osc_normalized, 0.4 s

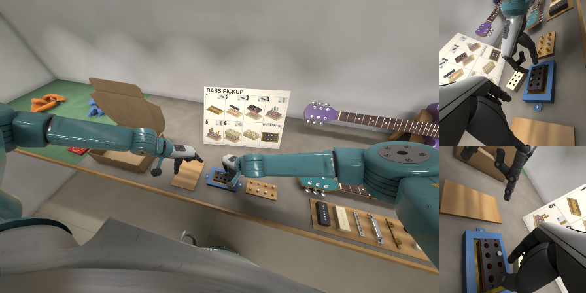R 431 71 887, 0 0 -100, 70 72 0, 10, tips 15 29 124, 15 65 125, 7 43 74. L 393 233 934, 1 0 -100, -71 70 0, 68, tips 15 10 124, 15 -103 125, 6 -43 74. Base. Head 16 50. Camera 113 22 1454, 61 18 -77, 27 -96 0

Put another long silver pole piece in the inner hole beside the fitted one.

[-0.082, -0.515, -0.011, 0.000, 0.000, 0.000, 0.78, 0.000, 0.000, 0.000, 0.000, 0.000, 0.000, 0.000, 0.000, 0.000, 0.000, 0.000, 0.000, 0.000, 0.000, 0.000, -0.42, 0.000, 0.000, 0.000, 0.000, 0.000, 0.000, 0.000, 0.000, 0.000, 0.000, 0.000, 0.000, 0.000, 0.000]
